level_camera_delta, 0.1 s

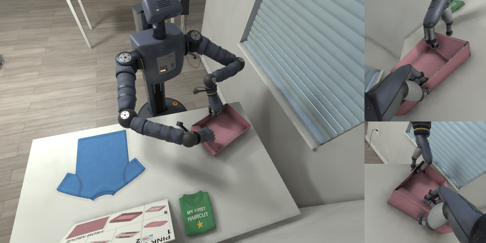R 165 849 424, 15 98 11, 78 -18 60, 35, tips 15 23 124, 21 72 125, 4 75 125, -12 70 122, -27 73 109. L 226 854 591, 1 100 -2, -47 3 88, 0, tips 16 -41 124, 23 -54 125, 3 -52 125, -13 -50 120, -27 -49 109. Base. Camera 1677, 4 85 53, 100 -5 0

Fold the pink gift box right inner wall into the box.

R498514497494500509498t500502500i500499500m500500500r500500500l500501500 L500508500501500501500t499475489i497516493m501507496r501503499l500500500 B500500500
